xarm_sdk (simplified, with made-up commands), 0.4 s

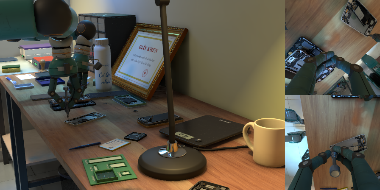R 483 -64 65, 0 0 -100, 100 6 0, 4, tips 0 -11 144, 12 10 146, -12 11 146. L 552 69 52, -28 -13 -95, -70 -65 29, 0, tips 0 5 145, 12 -3 147, -12 -5 146. Base. Camera 172 -1256 391, 43 87 -25, 90 -45 -2
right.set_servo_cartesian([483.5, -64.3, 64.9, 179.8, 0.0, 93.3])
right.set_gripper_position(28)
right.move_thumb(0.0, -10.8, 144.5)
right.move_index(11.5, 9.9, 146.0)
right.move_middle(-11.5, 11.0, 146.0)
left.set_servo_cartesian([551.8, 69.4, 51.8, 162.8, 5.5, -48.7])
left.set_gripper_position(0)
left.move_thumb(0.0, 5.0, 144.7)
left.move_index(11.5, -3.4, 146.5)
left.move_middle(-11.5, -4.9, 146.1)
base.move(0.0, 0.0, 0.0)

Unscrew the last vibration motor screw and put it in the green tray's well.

right.set_servo_cartesian([483.2, -66.1, 62.9, 180.0, 0.3, 114.8])
right.set_gripper_position(0)
right.move_thumb(0.0, 9.8, 133.8)
right.move_index(11.5, -6.0, 138.3)
right.move_middle(-11.5, -7.0, 137.9)
left.set_servo_cartesian([552.0, 69.6, 52.0, 162.8, 5.5, -48.7])
left.move_thumb(0.0, 2.8, 144.2)
left.move_index(11.5, -1.3, 145.9)
left.move_middle(-11.5, -3.8, 145.5)
base.move(0.2, 0.0, 0.0)
